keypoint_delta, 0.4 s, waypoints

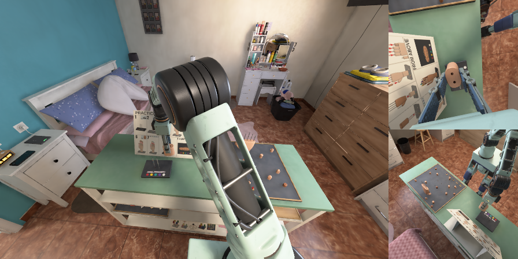R -138 523 479, 1 100 0, 3 0 -100, 36. Base. Camera 1543, 0 65 76, 100 0 0

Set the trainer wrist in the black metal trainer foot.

R413514492500500492495500510 B500500500
